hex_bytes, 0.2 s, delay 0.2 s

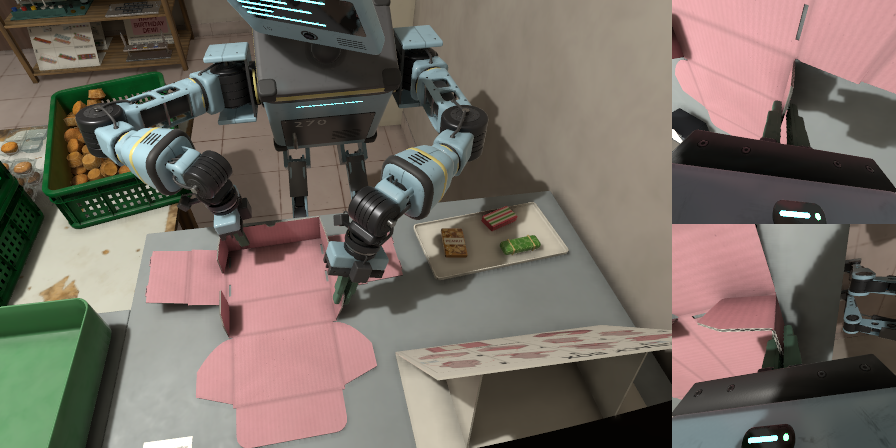R -230 770 612, 14 99 2, -16 1 99, 3. L -6 760 451, -29 91 -30, 93 35 15, 9. Base. Camera 808, -2 76 65, 100 2 0

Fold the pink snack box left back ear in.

800800800800800800F608227F07C6803781851FFF800800800
